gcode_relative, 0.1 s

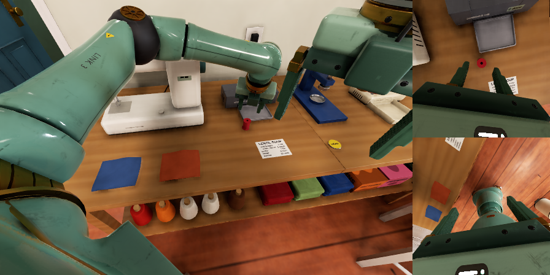R 412 13 329, -1 0 -100, 0 -100 0, 110. L 669 206 111, 31 14 -94, 35 -94 -3, 54. Camera 186 46 488, 54 39 -74, 59 -81 0

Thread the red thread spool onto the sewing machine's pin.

T2 G91 G1 X0.0 Y-0.8 Z-8.9
